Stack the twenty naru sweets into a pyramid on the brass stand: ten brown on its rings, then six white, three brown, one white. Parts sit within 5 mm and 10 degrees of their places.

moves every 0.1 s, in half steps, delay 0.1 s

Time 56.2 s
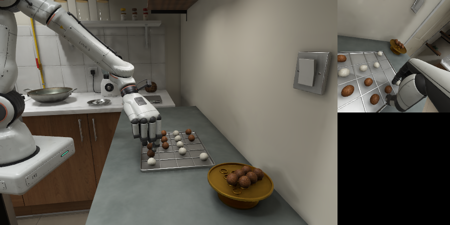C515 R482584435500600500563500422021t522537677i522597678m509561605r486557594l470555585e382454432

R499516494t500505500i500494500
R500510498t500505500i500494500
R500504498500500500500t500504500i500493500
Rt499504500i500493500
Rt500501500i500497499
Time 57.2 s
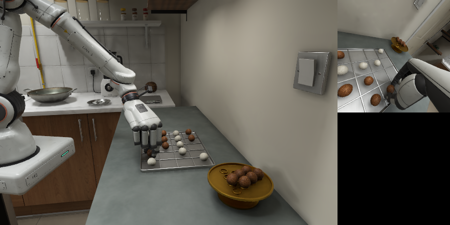C515 R482586433500600500563500422012t522542677i522588678m509562600r486557590l470556581e382454432

R547462443502492500500m500500496r500500496l500501497
R560466423502488500500m500500496r500501496l500500497
R564468419502484498500m500500496l500501497
R567470414502482498500m500501496r499501497l500501497
R569470414499482496500
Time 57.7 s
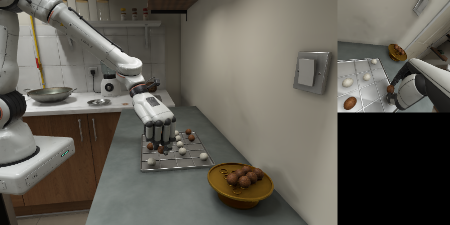C515 R497577417500600502571502429012t521542677i522588678m509562594r486558584l470558575e385455427

R569472412499484496500r499502498
R567476414501484496500
R569476414501484496500
R571478412499484496500
R569480412499484494500
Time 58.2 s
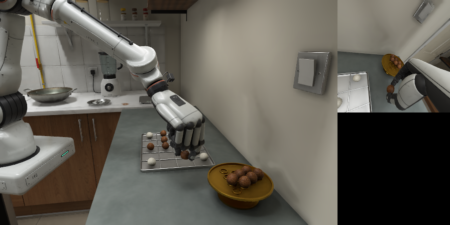C515 R516571394500600504581502442012t521542677i522588678m509563592r486559581l469558574e396459419

R569482412501484494500
R569482412501482494500
R567486416501484496500
R557492430501486496500
R543498448499490496500
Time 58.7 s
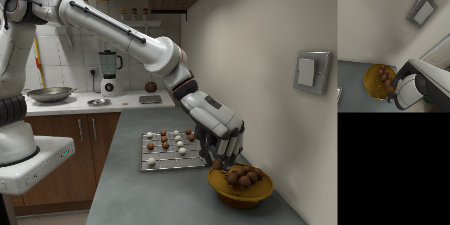C515 R534567371501600506589502455012t521542677i522588678m509563592r486559581l469558574e410469408

R528500466499494496500
R516502482499496496500
R505502493
hold
Rt502508499r500501500
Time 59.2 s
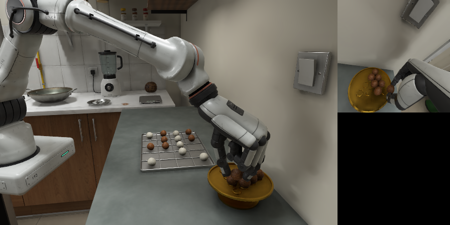C515 R540568364502600506591501459012t521542677i522588678m509563592r486559581l469558574e414473405

hold
hold
R498498500
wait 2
R498498502
hold
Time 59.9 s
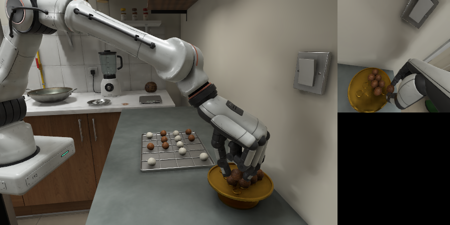C515 R540567364502600506591500459012t522542677i522588678m509563592r486560582l469558574e414472405

hold
hold
R500514502
R503532504
R503536506
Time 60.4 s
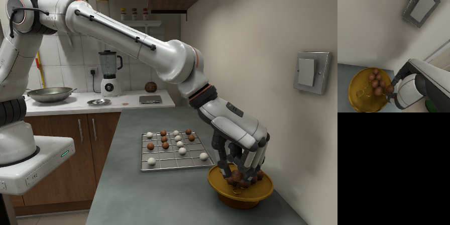C515 R541571365502600506591500459012t522542677i522588678m509563592r486560582l469558574e415474405

R501526504
R499518504
R498512502t500506499i501495499
R500504502t500502500i500498500
Rt500499500i500501500
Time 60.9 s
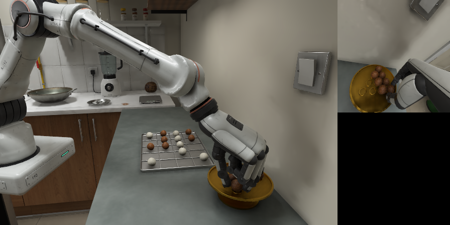C515 R541576366502600506591500459013t522542677i522589679m509563592r486560582l469558574e417475405

R498498500t500499500
R498498500t500498500i500502500
Rt500498500i499502500
Rt500496500i499505500m500500502r500499502l500499502
Rt500498499m500501505r500500504
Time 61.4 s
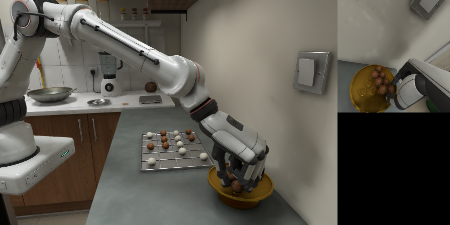C515 R541576366502600506591500459018t522538677i521592679m509563592r486560582l469558574e417475405

R498490500m499501506r500499505l501496505
R498476500t500499499i500502499m499498509r500500505l502497505
R491464511m500497506r500500505
R477462537m500499505r500500503l501500503
R462470566498496500500m500500503r500500503
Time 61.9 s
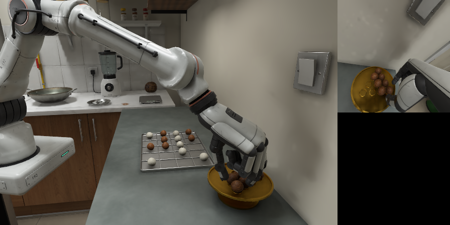C515 R539570369503600506591500459021t522536676i522597678m509561603r486559590l470554581e413471407

R451482585498494500500m500501503l500500502
R446494594498494502500r500499502
R444500596498494502500l500501502
R446502594498494502500r500499502
R444504594500494502500
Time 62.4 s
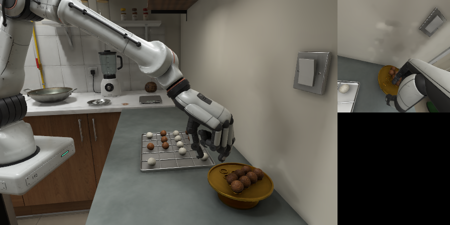C515 R526568393503600503593499464021t522537676i521597678m509562605r486558593l470555584e399461417

R446506596500494502500r500499501
R446508596499492504500
R446510596499492504500
R444512594500494502500
R444512594500494502500
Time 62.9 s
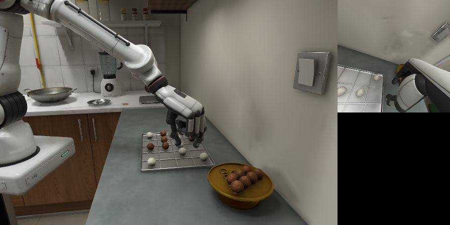C515 R511571419502600501595498470021t522537676i521597678m509562605r486557594l470555585e387456425

R446514594501494504500
R446518594501494504500
R446522594500494502500
R453522583500494502500
R462522566500494502500
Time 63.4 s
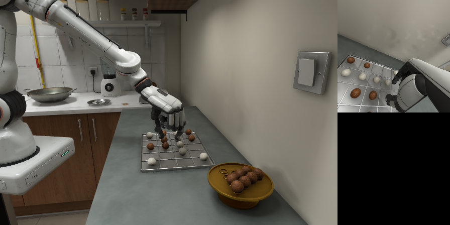C515 R498575444501600500597499475021t522536676i521597678m509562605r486557594l470555585e379454429

R474520544
R483514524
R489510512
R495504505500498502500
hold
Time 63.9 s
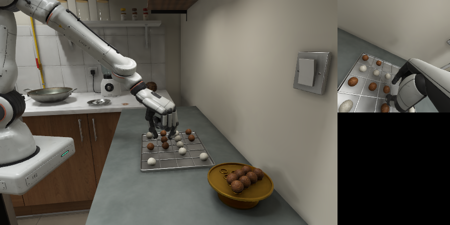C515 R494579451500600500597500477021t522536676i521597678m509562605r486557594l470555585e379454431

hold
hold
hold
hold
R499498496
hold
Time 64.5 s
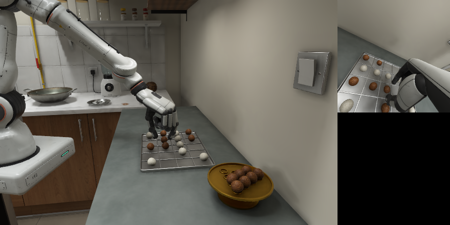C515 R494579450500600500597500477021t522536676i521597678m509562605r486557594l470555585e379454431

hold
hold
R504520501
R510540503
R510540501
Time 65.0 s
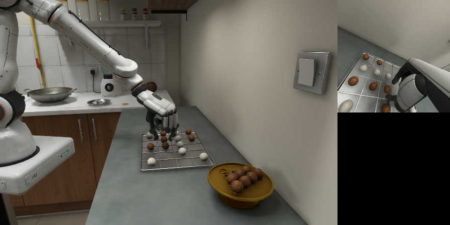C515 R495583451500600500597500477021t522536676i521597678m509562605r486557594l470555585e383455432

R506528499t500501500i500499500
R502516500t500503500i500496500
R500508500
R498502498t500503500i500496500
Rt499503500i500496500
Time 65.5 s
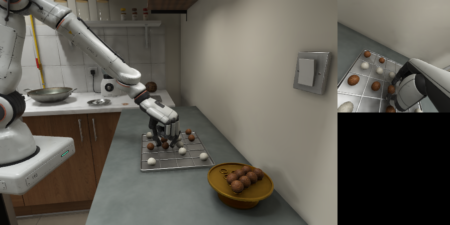C515 R496588451500600500597500477017t522540676i522593678m509562605r486557594l470555585e387456433

Ri500496500
Rt500503500i500496500
R500496498i500496500
R500484498t501500500i500499500
R503472492t500504499i500495498m500500497r500500497l500501498
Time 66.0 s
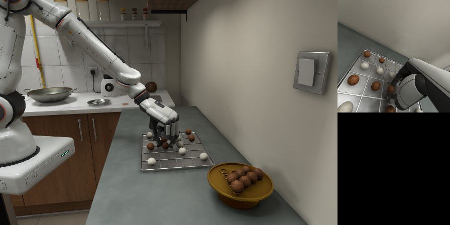C515 R496587451500600500597500477013t522541676i522590678m509562606r486557594l470555585e386456433

R514464470500496500500t500505499m500499495r500500496l501500496
R530462450500490500500t500506499i501494499r500500496l501501496
R535468443500486500500i501495499m500500495r500500496l501501496
R531476445500484498500t500506499m500500495r500500496l501501497
R528480450498482498500m500500496r500501496l500501497
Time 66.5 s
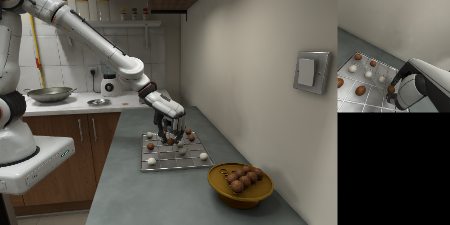C515 R503579440500600500599500486012t521542676i522588678m509562598r486557587l470557579e385455429

R528480450498482498500m500500496r500501496l500501497
R528482452498484498500m500500496l500501497
R526484452500484498500m500501496r499501497
R526484452500484498500
R530484450498484498500r499502498l500501499
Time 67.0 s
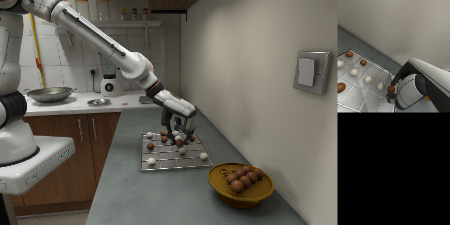C515 R511575427501600499600499502012t521542677i522589678m510563592r486558583l470558575e389456425

R531482447498482498500
R531484445498480498500
R538480434498478498500
R546480421498474498500
R551480414498472498500
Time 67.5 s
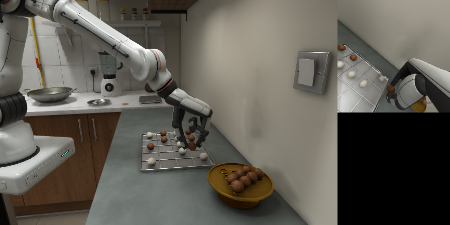C515 R522570410502600497598499522012t521542677i522589678m510563592r485560581l469559574e398461418

R551482414498470498500
R551484414498470498500
R549488417498472498500
R539492432498478498500
R529496448498484498500
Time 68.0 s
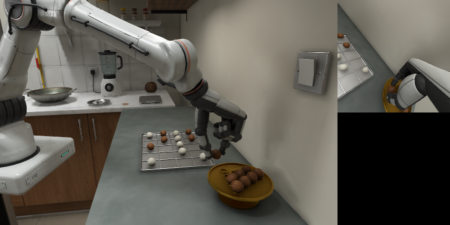C515 R536567388503600496589499546012t521542677i522589678m510563592r485560581l469559574e414472406

R518500467498490498500
R509502481498494498500
R503500492
hold
R498498500
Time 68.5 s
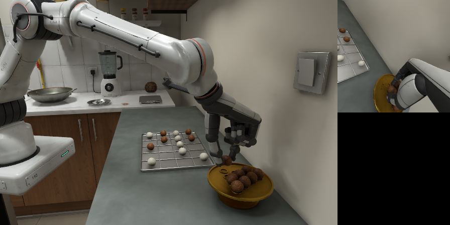C515 R539567383504600495586499551012t521542677i522589678m510563592r485560581l469559574e418477402

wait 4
R498496502
hold
R498498502
hold
hold
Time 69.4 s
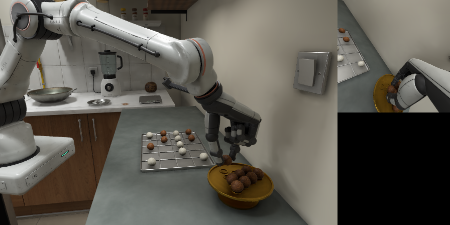C515 R539567383504600495586499551012t521542677i522589678m510563592r485560581l469559574e417476403

R500516498
R502532498
R501536496
R501526496
R500516498
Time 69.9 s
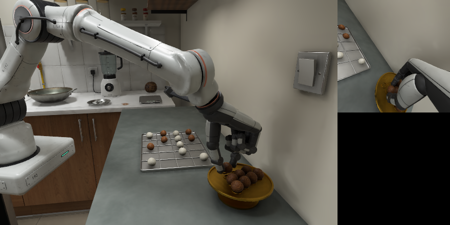C515 R540574383503600495586500551012t521542677i522589678m510563592r485560581l469559574e420479402

R500510498t501505499i500497499
R500504498t500502500i500499500
R500502498t500499500i500501500
Rt500498500i500501500
Rt500498500i500501500
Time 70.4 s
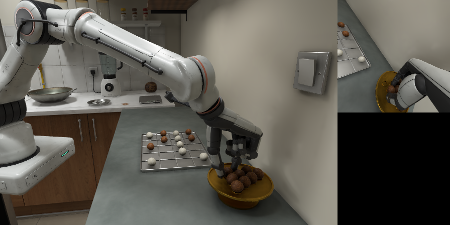C515 R540576382504600495586499551014t521541677i522590678m510563592r485560581l469559574e420480401

Rt500497500i500502500
Rt500498500i500503500m500500502r500499502l500499502
Rm500499507r500498506
R498492500t500498500i499504500m499500506r500499505l501497505
R498476500m499501506r500500505l501499504
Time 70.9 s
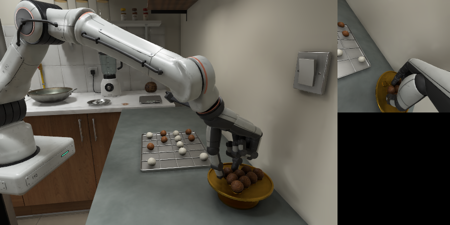C515 R540576382504600495586499551019t521538677i522594678m509562597r486558586l469557577e420479401

R494464515500498500500m499501505r500501505
R489462542500496500500m500500503r500500503l500500502
R484472573500494502500m500500503r500500503l500500502
R480488593502494502500m500500503l500500502
R477500602502492502500m500500503r500499502l501500502
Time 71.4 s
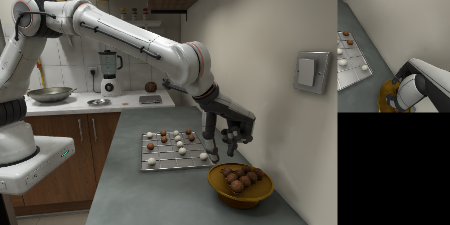C515 R537569396503600496584499554022t521537677i521597678m509562603r486558592l469557582e416473407

R476506606502492502500m500500502r500499502l501500502
R478506606502492502500l501499502
R478508606503492504500m500500501
R478510604502490502500
R476512604502490502500
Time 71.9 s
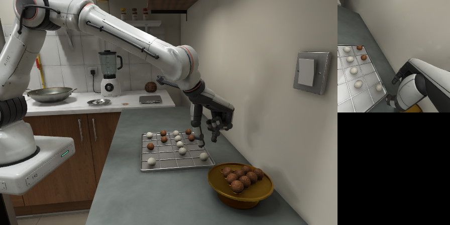C515 R532571425502600497580500560021t521537677i521597678m509562605r486557594l470556584e412468418

R476514604504492501500
R478514604504492501500
R478514604502492502500
R476516604502492502500
R478516592504492501500
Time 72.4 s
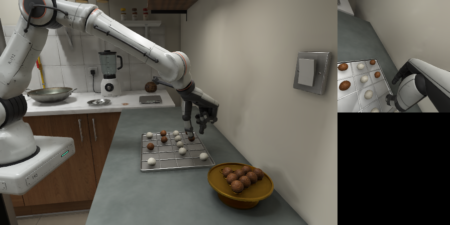C515 R526576453500600498575501566021t521537677i521597678m509562605r486557594l470556584e410467427

R483514571504492501500
R488508548
R492504527
R494502515
R499500504502498500500
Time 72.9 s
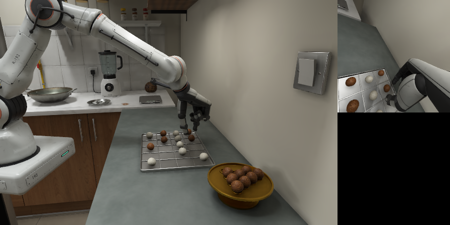C515 R523579466500600499572501569021t521537677i521597678m509562605r486557594l470556584e411467431

hold
hold
hold
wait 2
R497496496
R497496494
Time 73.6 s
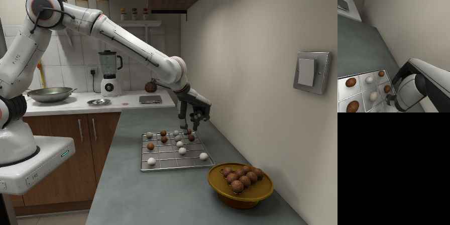C515 R523579466499600500572500570021t521537677i521597678m509562605r486557594l470556584e411468431

hold
R498498498
hold
R498500500
R497518510
R499538520
R496542519
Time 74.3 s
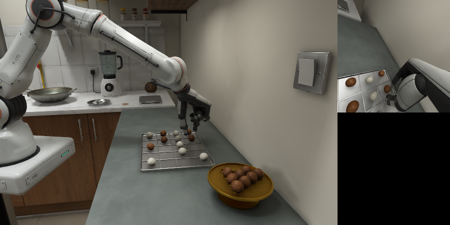C515 R523581468499600500572500570021t521537677i521597678m509562605r486557594l470556584e413469431

R498532512t500503500i500497500
R497516504t500505500i500495500
R498508500t500505500i500494500
R498502498t500505500i500494500
R498500498t500504500i500494500
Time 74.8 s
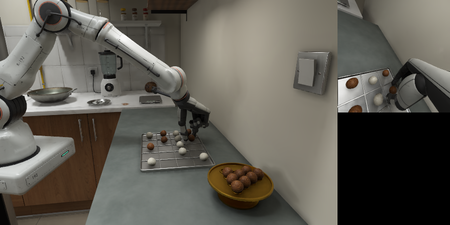C515 R523588470499600500572500570014t521542677i522592678m509562605r486557594l470556584e415471432

Rt500504500i500494500
Rt500502499i500497499
Rt501505498i501494498m500500497r500500496l500500498
Ri501495498m500499495l501500496
R498496498t501507499i501494499m500500495r500500496
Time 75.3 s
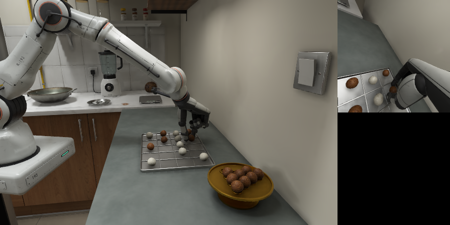C515 R523588470499600500572500570010t521543676i522588678m509562604r486557592l470556583e415471432

R497484496t500507499m500500495r500500496l501501496
R499470492500502498500m500500496r500500496
R508462467498506498500m500500496r500501496l500501497
R514462440496510501500i501493498m500500496r500501496l500501497
R521464418494516499500t501507498m500500496l500501497
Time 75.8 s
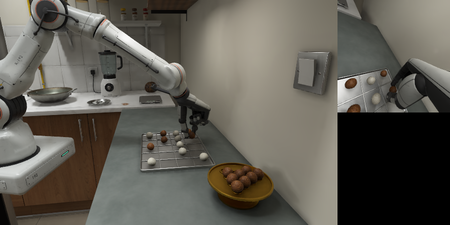C515 R524583466500600499574501567010t521544677i522588679m509562596r486557585l470557577e412469430

R524468408492522499500m500501496r500501497l500501498
R525468404490524497500
R527470402490524497500r499502499
R527472402490524497500
R525476404489524495500
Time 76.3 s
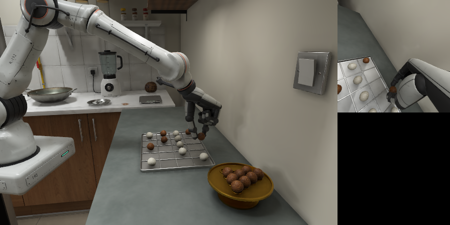C515 R532575440500600492586504551010t521544676i522587678m509563592r486559582l469558574e410467425

R527476402487526494500
R525480402487524496500
R527480402487524496500
R527484402489524493500
R527484402489524491500
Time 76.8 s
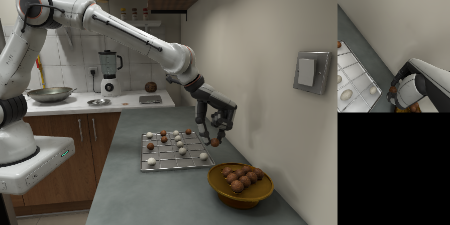C515 R539569414501598483596504529010t521544676i522587678m509563592r485560582l469558574e412468420

R526488406489524493500
R522492422489520493500
R515498444491514495500
R507502465494508497500
R505502477496504497500
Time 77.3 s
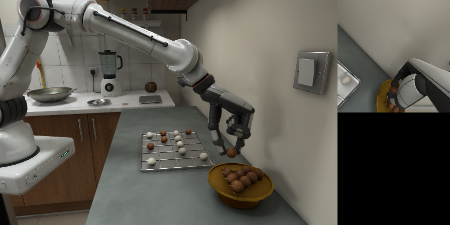C515 R545568393502597476599501512010t521544676i522587678m509563592r485560582l469558574e415471416

R503500490498502498500
hold
hold
R496498501498500498500
hold
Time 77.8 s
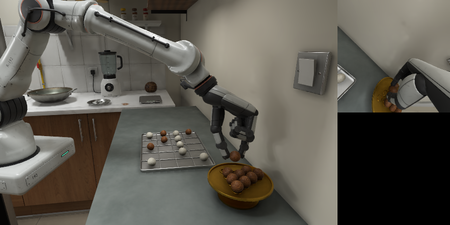C515 R546568390502597475599500510010t521544676i522587678m509563592r485560582l469558574e415471416

R498498500
hold
hold
R498498500
R496500503
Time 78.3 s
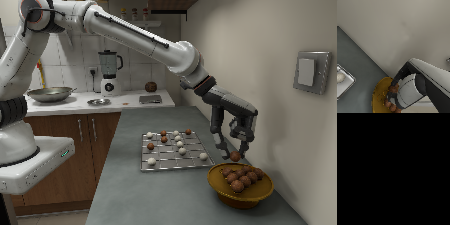C515 R546568390503596474599500510010t521544676i522587678m509563592r485560582l469558574e415471416

hold
R498498500
hold
hold
R498514498
R497530496
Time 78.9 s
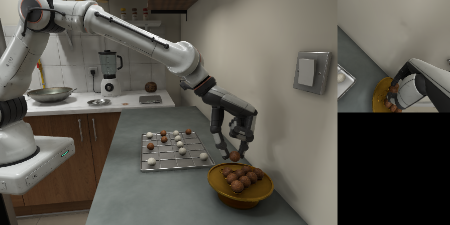C515 R546568391503596474599500510010t521544676i522587678m509563592r485560582l469558574e415471416

R497534494
R497526494
R497518496
R497512496t501505499i500495498r500501499
R500504498t500502500i500498500r500500499
